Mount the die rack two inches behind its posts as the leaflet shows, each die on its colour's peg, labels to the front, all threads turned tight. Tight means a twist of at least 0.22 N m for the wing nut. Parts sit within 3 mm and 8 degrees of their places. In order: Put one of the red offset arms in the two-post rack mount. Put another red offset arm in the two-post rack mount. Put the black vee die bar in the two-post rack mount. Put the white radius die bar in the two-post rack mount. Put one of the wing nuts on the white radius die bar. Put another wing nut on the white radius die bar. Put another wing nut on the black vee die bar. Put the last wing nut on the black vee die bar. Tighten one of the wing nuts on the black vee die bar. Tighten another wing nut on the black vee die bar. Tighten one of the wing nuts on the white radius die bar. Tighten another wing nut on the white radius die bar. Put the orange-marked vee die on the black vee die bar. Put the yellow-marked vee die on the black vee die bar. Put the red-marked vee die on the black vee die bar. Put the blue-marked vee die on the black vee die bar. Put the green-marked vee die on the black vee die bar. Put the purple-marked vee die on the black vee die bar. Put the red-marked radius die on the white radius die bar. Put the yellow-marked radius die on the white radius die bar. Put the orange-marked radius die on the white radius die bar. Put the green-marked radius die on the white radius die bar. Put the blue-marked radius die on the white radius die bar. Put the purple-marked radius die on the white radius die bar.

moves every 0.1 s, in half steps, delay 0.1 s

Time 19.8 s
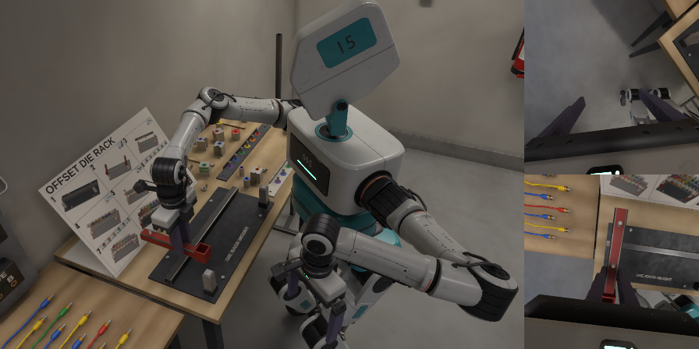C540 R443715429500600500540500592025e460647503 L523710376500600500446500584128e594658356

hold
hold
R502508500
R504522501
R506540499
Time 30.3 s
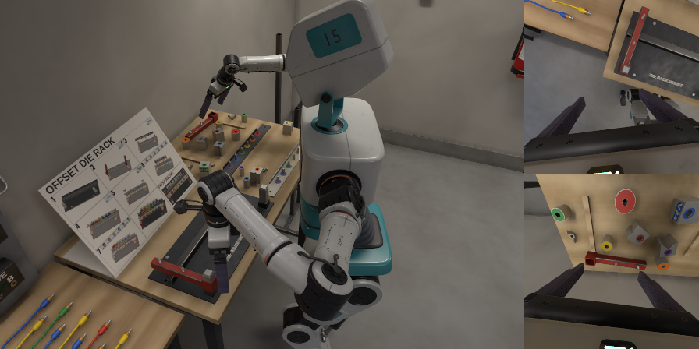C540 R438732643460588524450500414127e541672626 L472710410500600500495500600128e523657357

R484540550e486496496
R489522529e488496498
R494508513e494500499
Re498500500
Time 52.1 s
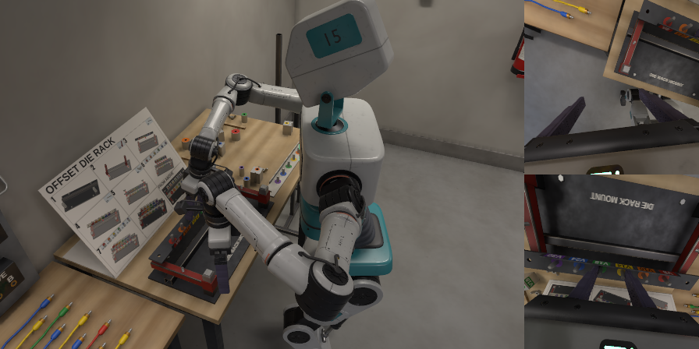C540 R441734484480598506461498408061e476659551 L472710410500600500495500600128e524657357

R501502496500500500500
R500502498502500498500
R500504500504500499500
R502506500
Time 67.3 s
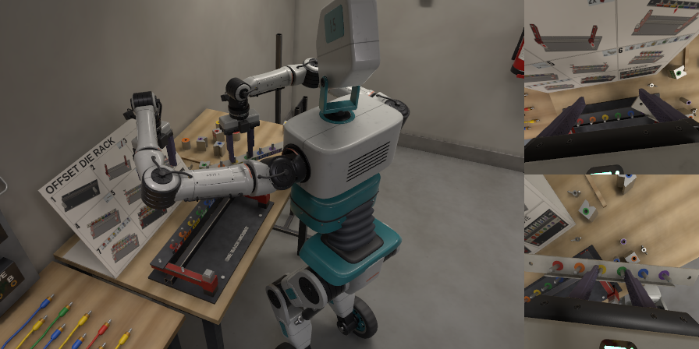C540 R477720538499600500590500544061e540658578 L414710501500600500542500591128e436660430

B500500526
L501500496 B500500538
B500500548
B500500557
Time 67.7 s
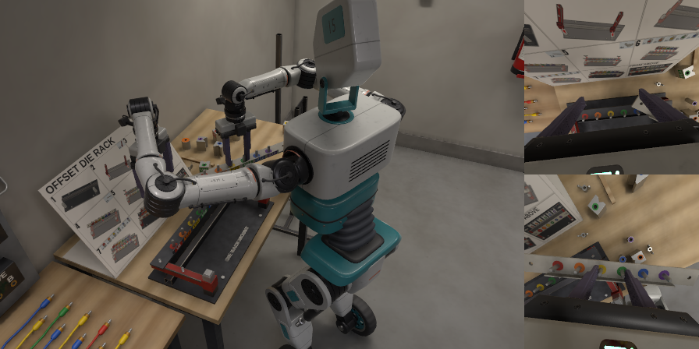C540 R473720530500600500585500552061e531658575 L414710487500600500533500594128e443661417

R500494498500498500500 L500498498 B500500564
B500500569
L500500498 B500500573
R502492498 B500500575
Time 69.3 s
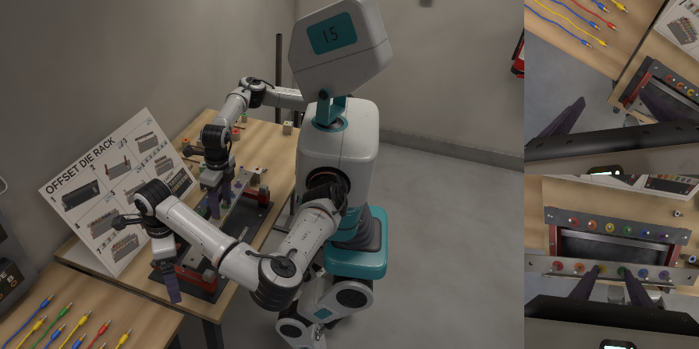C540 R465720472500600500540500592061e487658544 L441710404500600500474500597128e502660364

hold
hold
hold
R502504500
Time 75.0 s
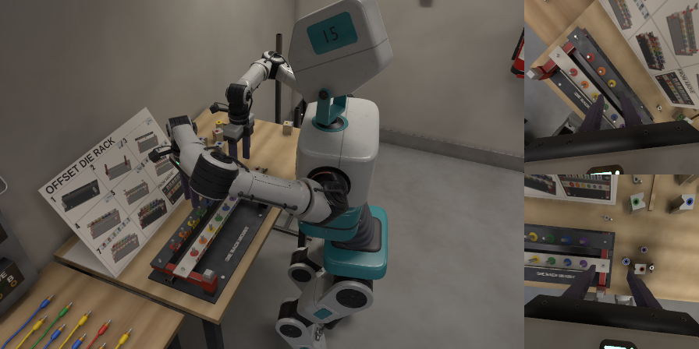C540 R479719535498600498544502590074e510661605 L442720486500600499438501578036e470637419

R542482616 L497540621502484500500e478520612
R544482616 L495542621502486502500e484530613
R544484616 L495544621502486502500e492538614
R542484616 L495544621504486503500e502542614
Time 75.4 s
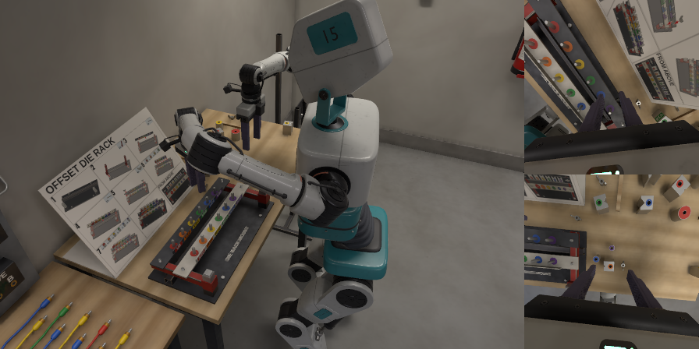C540 R489715561499600498544502590074e534664621 L442729513501600499429502571036e466644445

R543482614 L496546615504486503500
R538482605502500498500 L495546594502488502500
R532486592 L495546570502492502500
R522490564 L494542538502496502500
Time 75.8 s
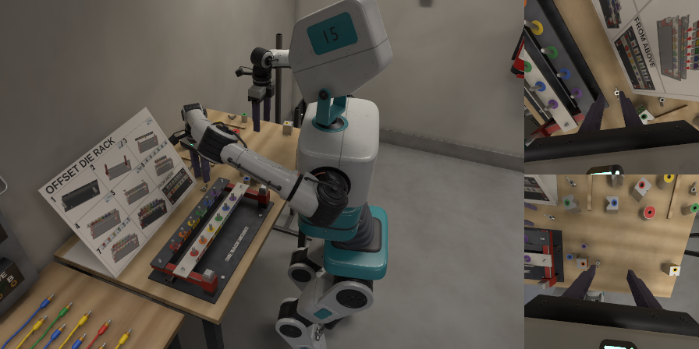C540 R497711584499600499544502590074e555669627 L442740534501600499423501564036e468655466

R514494539 L494532513502498502500
R505498519 L495518503
R501500506
hold
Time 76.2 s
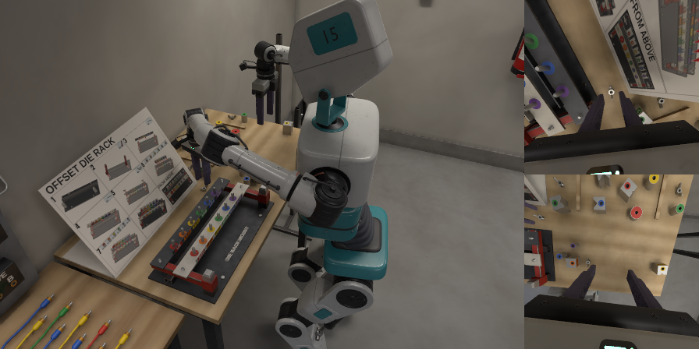C540 R499710589499600499544501590074e559670627 L441744536500600500423500564036e469659469

hold
hold
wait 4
L498510498500504500500
L499522496500506500500
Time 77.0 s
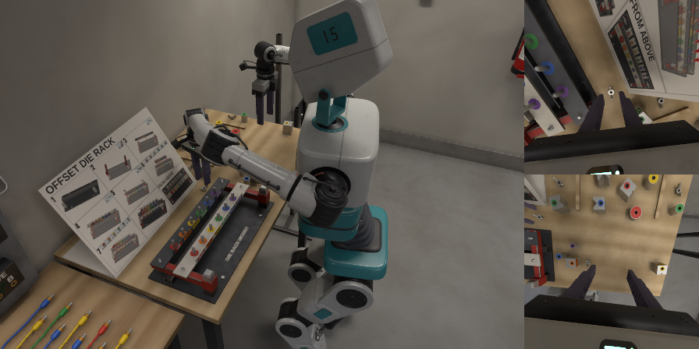C540 R499710589499600499544501590074e559670627 L441744536500600500423500564036e468659468

L501536496500506500500
L500544498500506500500
L500538500
L500524500
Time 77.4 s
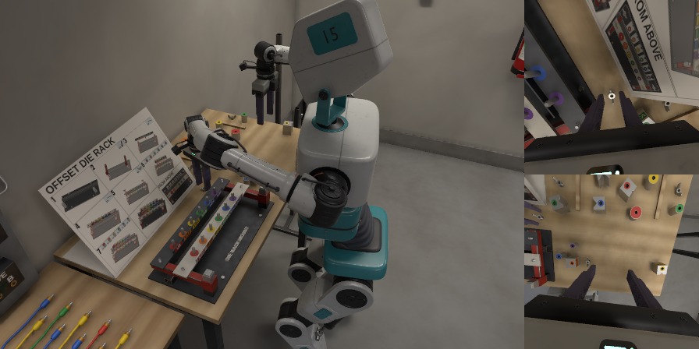C540 R499710589499600499544501590074e559670627 L441753535500600500426500567036e468664469

L500510500
hold
hold
L500500500500500500464
hold
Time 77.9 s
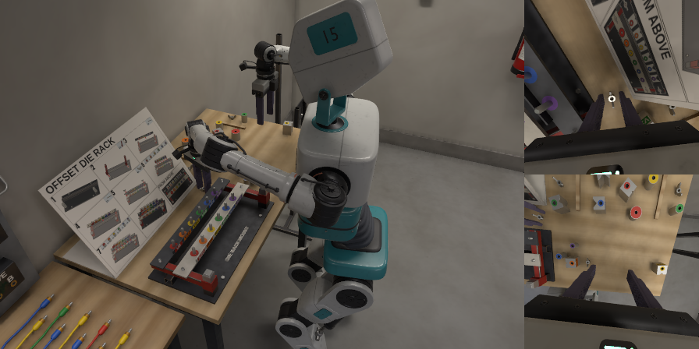C540 R499710589499600499544501590074e559670627 L441755535500600500426500567036e467664469

hold
hold
hold
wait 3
L500486500
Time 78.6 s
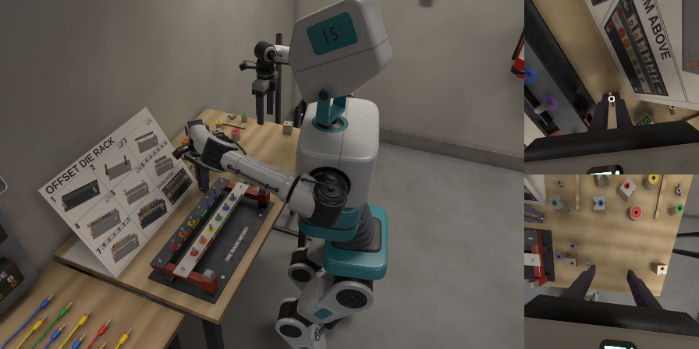C540 R499710589499600499544501590074e559670627 L441755535500600500426500567015e467664469

L502466498
L510438487
L520416477e501432466
L526402462e504420452
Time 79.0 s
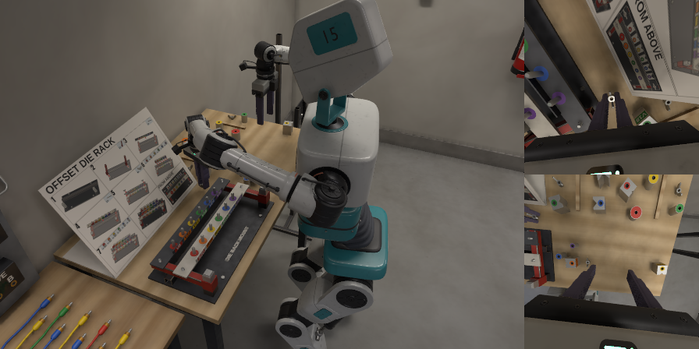C540 R499711589499600499544501590074e559670627 L442747534499600500426500568015e467659466

L527404446498498498500e504426438
L518426424498496498500e501438419
L505454402498494498500e499450403
L496478382498494498500e499466391
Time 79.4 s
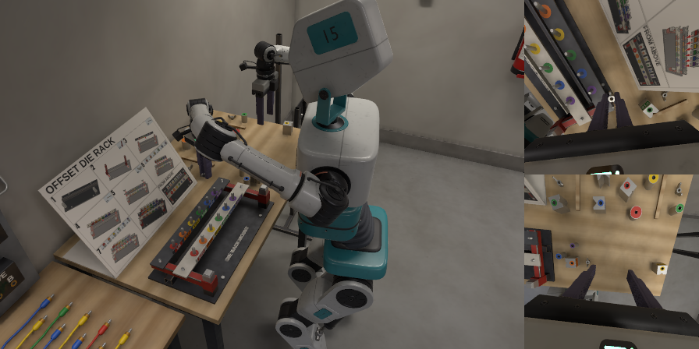C540 R499711589499600499544501590074e559670627 L447726519499600500425499566015e468640446

L492494373498492498500e502480385
L490502371498492498500e506488386
L488504371498492498500e514494387
L486506370498492500500e522502390
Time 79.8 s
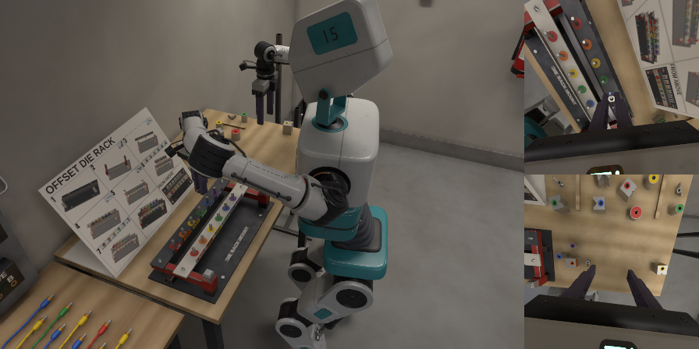C540 R499710589499600499544501590074e559670627 L445724492500600501421499562015e470636420

L486510370498490500500e525514391
L486512370498490498500e524536388
L484514372498490498500e528554389
L482518372498488500500e537556396
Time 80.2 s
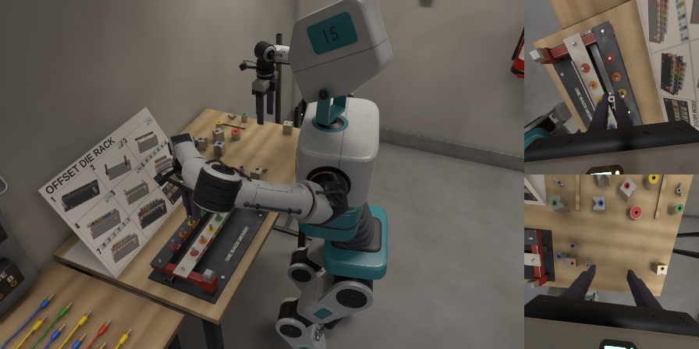C540 R499710589499600499544501590074e559670627 L442726463500600501417499556015e476643394

L484520374496488499500e541560407
L484520384496490499500e541558423
L484522398498490500500
L487516427498492500500
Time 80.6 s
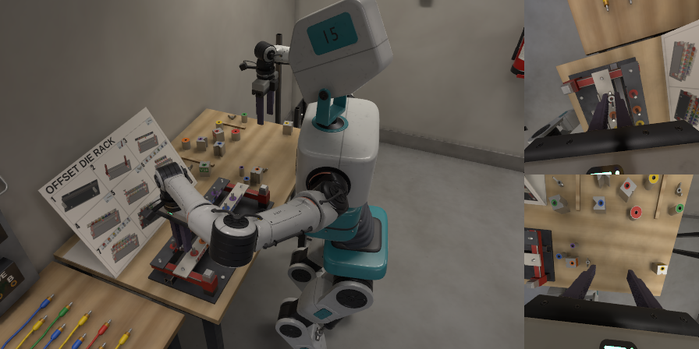C540 R499710589499600499544501590074e559670627 L439730437500600501413499549015e486656376

L493510456
L497504479
R500500500
hold
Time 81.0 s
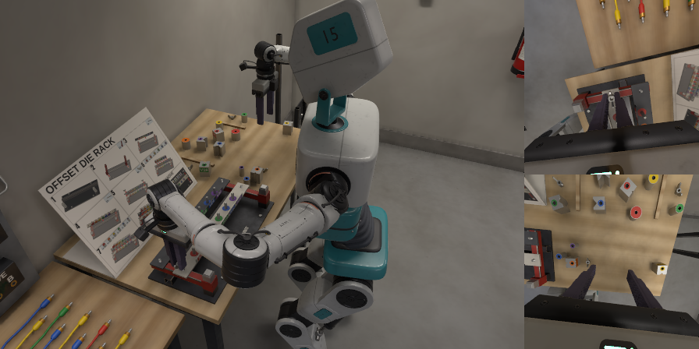C540 R499710589499600499544501590074e559670627 L437732429500600500412500547015e488658374

hold
L500502500500498500500
hold
L500500500
hold
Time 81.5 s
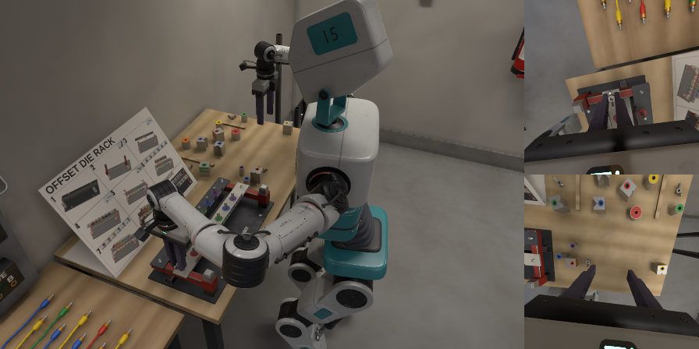C540 R499710589499600499544501590074e559670627 L437732429500600500411500546015e488658374

hold
L501506506
L504514511
L506516511
L505516509
L501514504e499512496
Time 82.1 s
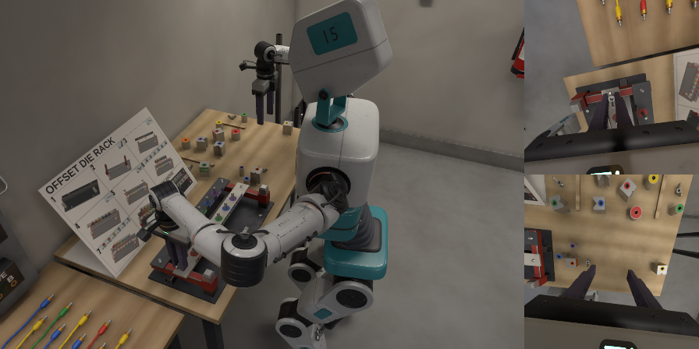C540 R499710589499600499544501590074e559670627 L438735431500600500411500546015e487658375

L500512502e499516496
L500508500
L500506500
hold
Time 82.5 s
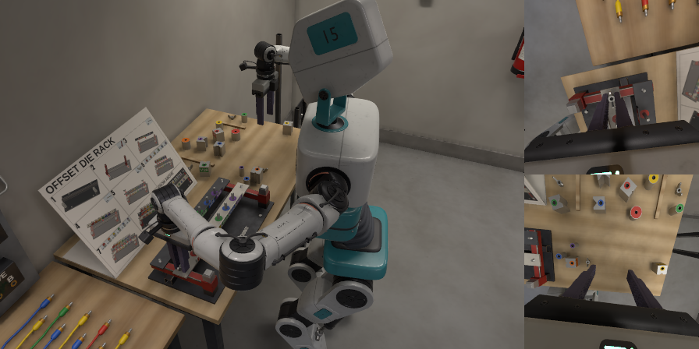C540 R499710589499600499544501590074e559670627 L438737431500600500411500546015e486660374

hold
L500502500500500500515
hold
hold
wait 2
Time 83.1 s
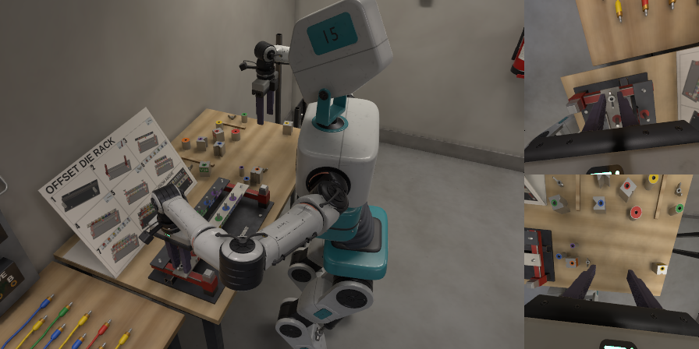C540 R499710589499600499544501590074e559670627 L438738431500600500411500546030e486660374

hold
R486504496500494502462 L500488500
R471512491497488506500 L500470500
R446522483494478509500 L507452497
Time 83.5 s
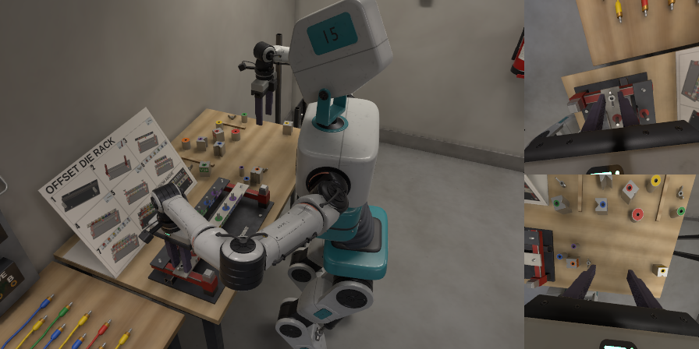C540 R496712588498600498540503592074e557670627 L438734431500600500411500546030e487660374

R423530476494466515500 L521438495
R402536468493458519500e456502495 L546434489
R390540466492454523500e451506492 L569434485
R384542463494452525500e447510490 L576436482
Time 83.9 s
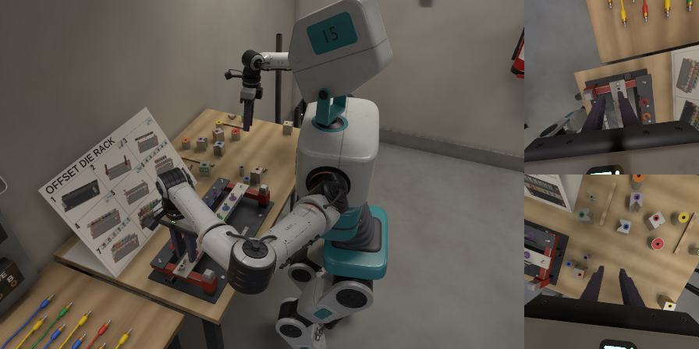C540 R476719581487599490510511599036e547671626 L448720429499600500411499546030e494659369

R384544463496452528500 L572444483
R384542465497454530500 L553460488
R384542465499454530500 L532476493
R384542465501454533500 L515488496
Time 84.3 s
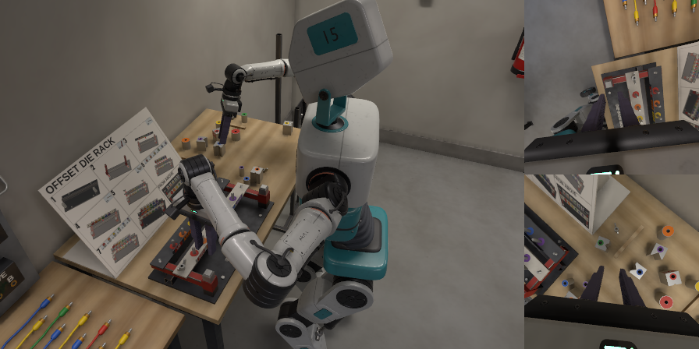C540 R450729573473594481472512595036e534675622 L460711426499600500411499546030e500661365

R386542466503456533500
R403544472504466527500
R424546482503476521500
R451540492502486512500
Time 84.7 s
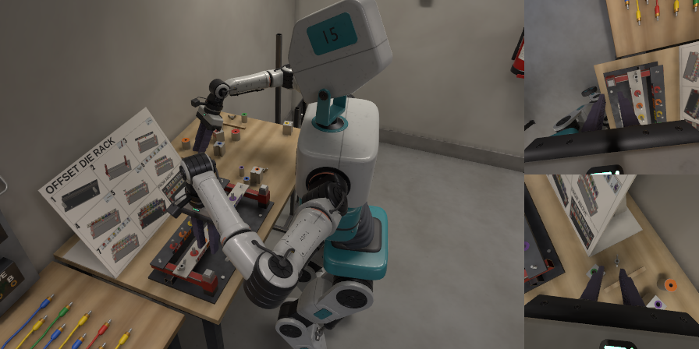C540 R429739567462589473446502584036e523682616 L460710426500600500411500546030e500661365

R474528498501496506500
R490514500
hold
hold
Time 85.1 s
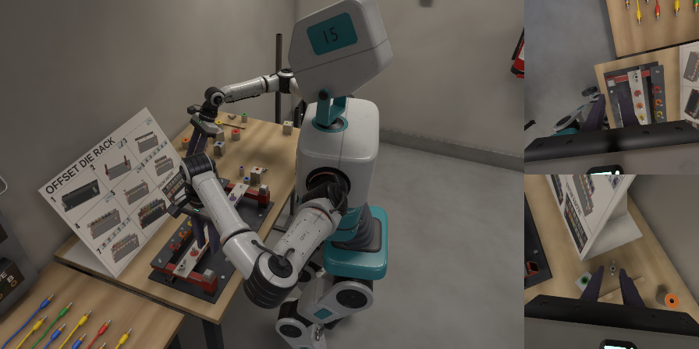C540 R426743567461588473444500583036e521684615 L460710426500600500411500546030e500661365

hold
hold
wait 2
R494510499500496500500
R488524498500494500500
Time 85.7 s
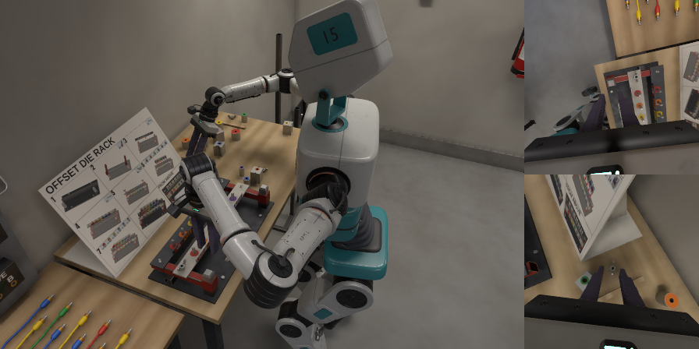C540 R425744567460588473443500582036e521684615 L460710426500600500411500546030e500661365

R483536493500494500500
R480544489500496500500
R483536489
R489524492
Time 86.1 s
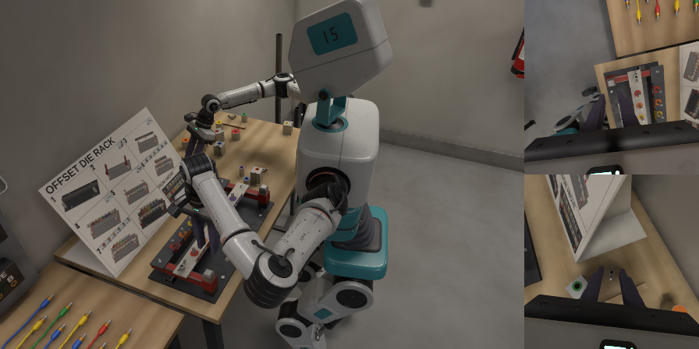C540 R421752565462588471441501581036e517688612 L460710426500600500411500546030e500661365

R494512497
hold
hold
R500500498500500500464
R500500500e498492500
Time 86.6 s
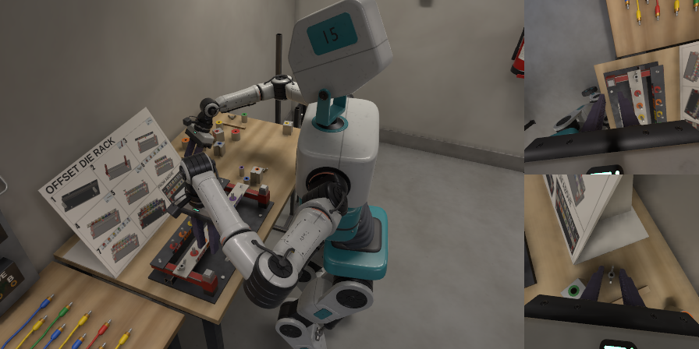C540 R421754564461588471441500581036e516689611 L460710426500600500411500546030e500661365

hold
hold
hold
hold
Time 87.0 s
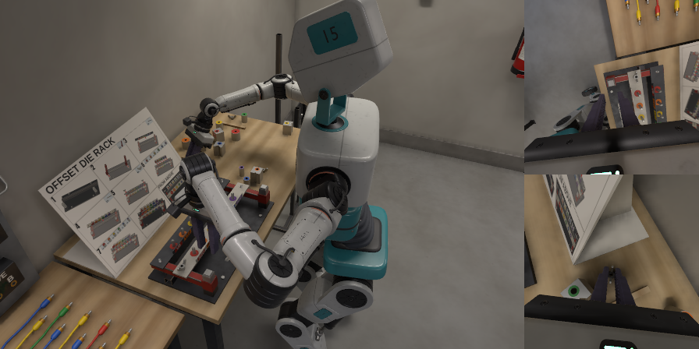C540 R421754564461588471441500581015e516688611 L460710426500600500411500546030e500660365

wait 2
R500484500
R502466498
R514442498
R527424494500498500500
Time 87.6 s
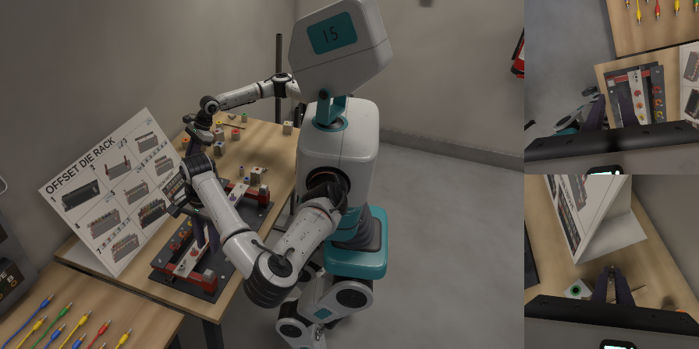C540 R421748564461588471441500581015e518685612 L460710426500600500411500546030e500660365

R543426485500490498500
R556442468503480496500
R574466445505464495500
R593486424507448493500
